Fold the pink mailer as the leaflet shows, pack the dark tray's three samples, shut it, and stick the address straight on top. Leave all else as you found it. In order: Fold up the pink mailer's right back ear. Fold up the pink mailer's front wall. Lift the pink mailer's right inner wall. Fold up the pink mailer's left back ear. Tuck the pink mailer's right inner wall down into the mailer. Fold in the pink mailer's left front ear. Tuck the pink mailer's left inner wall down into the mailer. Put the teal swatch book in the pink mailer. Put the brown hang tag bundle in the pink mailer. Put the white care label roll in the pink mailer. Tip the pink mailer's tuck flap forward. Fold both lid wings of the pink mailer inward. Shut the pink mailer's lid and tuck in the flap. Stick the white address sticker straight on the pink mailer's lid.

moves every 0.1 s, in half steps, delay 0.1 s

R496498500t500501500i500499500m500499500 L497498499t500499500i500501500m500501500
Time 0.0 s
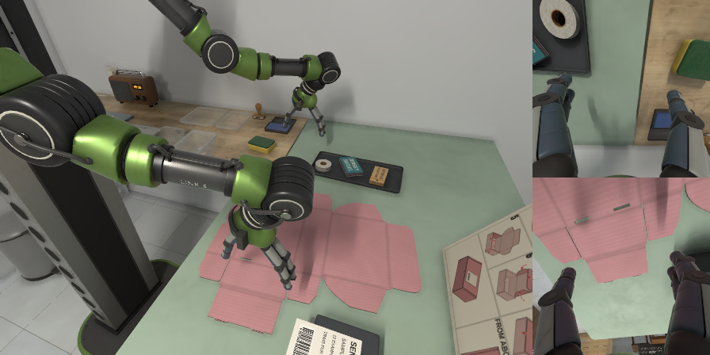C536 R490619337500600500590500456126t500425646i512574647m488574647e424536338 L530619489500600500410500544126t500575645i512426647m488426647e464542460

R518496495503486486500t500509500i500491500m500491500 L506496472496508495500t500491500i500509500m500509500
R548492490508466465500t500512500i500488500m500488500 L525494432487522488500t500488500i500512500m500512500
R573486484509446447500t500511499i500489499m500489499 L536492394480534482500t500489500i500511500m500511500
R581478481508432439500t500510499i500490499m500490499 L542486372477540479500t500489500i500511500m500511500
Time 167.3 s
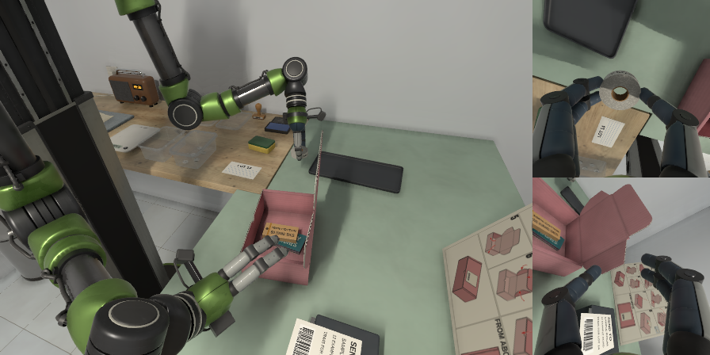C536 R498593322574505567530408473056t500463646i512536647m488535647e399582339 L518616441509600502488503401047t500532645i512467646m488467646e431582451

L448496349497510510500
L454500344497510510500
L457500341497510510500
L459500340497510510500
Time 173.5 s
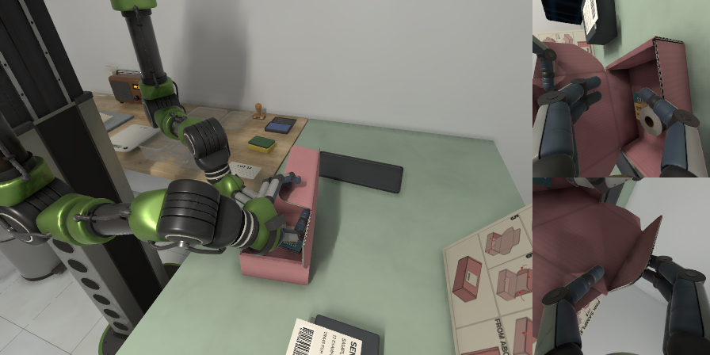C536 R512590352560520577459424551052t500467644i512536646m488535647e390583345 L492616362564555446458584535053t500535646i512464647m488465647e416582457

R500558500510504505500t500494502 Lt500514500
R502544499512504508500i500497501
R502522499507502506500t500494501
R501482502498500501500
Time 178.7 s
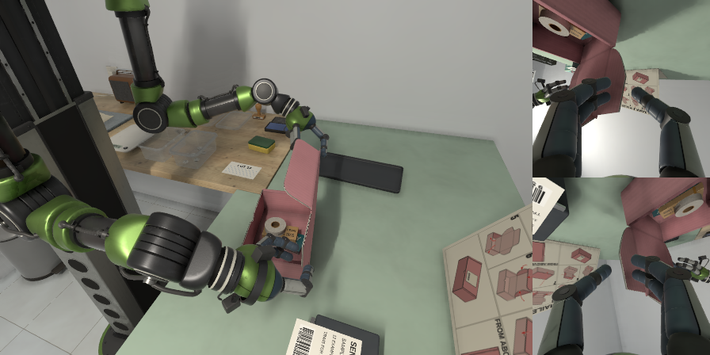C536 R511602328562555556439488579025t500478645i512521647m488521646e388582346 L531602413530554422590512543026t500522646i512479646m488479646e412582451

R516496535t500503500i500497500m500498500 L500498461t500497500i500502500m500502500
Rt500504500i500495500m500496500 L500498478501500504500t500495500i500504500m500504500
R501496508501500502500 Li500504500
R499498503t500504500i500495500m500496500 Lt500495500i500504500m500504500
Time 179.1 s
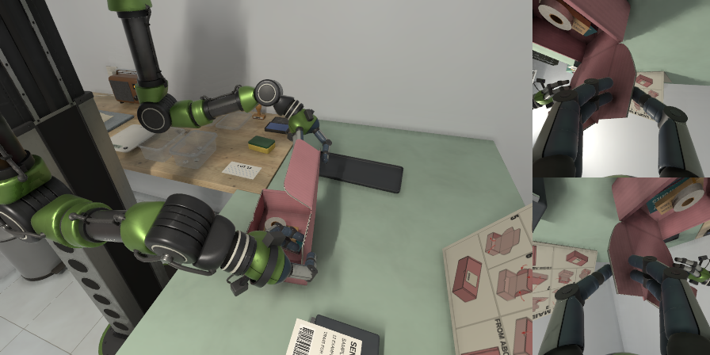C536 R513602332560557556440485579018t500482645i512516646m488518646e389582345 L531602408528556422589515543018t500517645i512482646m488482646e414583451

R498498501t500504500i500495500m500496500 Lt500495500i500504500m500504500
Rt500504500i500495500m500496500 Lt500495500i500504500m500504500
Rt500504500i500495500m500496500 Lt500495500i500504500m500499500
Rt500499500i500495500m500496500 Lt500501500i500504500m500499500
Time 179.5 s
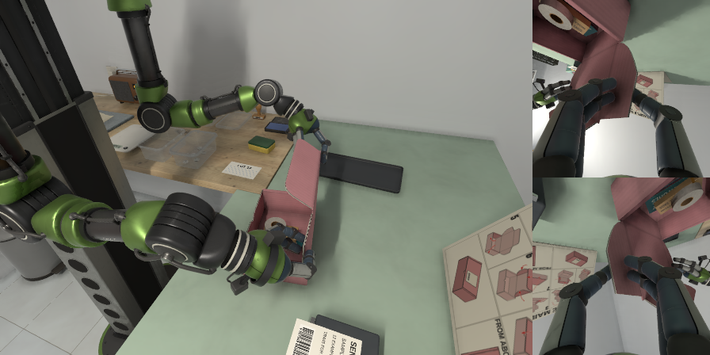C536 R513602332560557556440485579010t500486645i512511647m488514647e389582345 L531602408528556422589514543011t500513646i512487646m488484647e415583451

Rt500499500i500495500m500501500 Li500504500
Ri500495500 Li500504500
Rt500504499i500499499m500497499 Li500504500
Rt500508497i500497498m500493498 Li500504500
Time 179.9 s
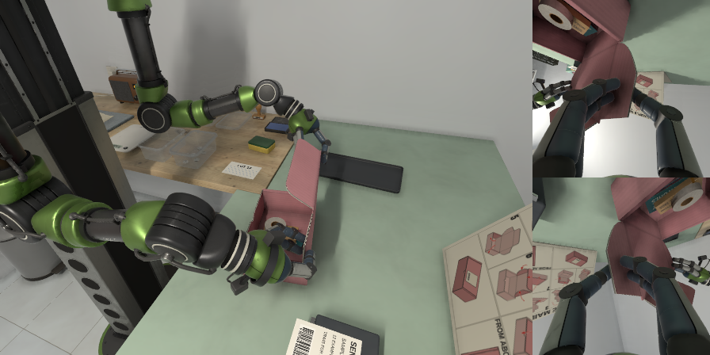C536 R513602332560557556440485579008t500486645i512506646m488514647e389582345 L531602408528556422589515543010t500515646i512491646m488483647e415583451

Rt500511496i500494497m500490497 Li500505500
Lt500496498i500501499m500503499
Rt500509496i500495498m500489496 Lt500491497i500504498m500507498
Rm500489496 Lt500487495i500506497m500510497
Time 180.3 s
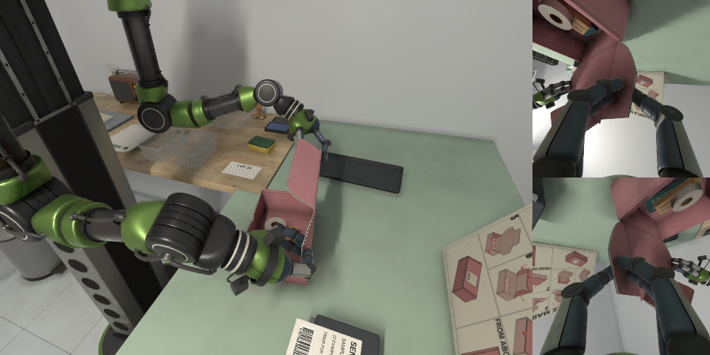C536 R513602333560557556440485579002t500489644i512503645m488513646e389583345 L531602408528556422589515543005t500512645i512495645m488484646e415583451

Rt500510496i500495498m500488496 Lt500493497i500503498m500506498
R498498501500502500500 L496498501500498500500i500504498m500507498
R493498503501508502500 L490498502501492502500t500493497i500505497m500508497
R484498508500516504500 L481498501501484504500
